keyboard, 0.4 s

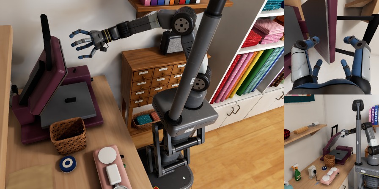R -237 489 740, -90 29 -33, -44 -68 59, 83, tips 0 -48 123, 48 0 123, 0 48 123, -48 0 123. Camera 925, 8 71 70, 99 -12 0

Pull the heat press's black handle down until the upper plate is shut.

> a41 r81 s16 k3 q1 j8
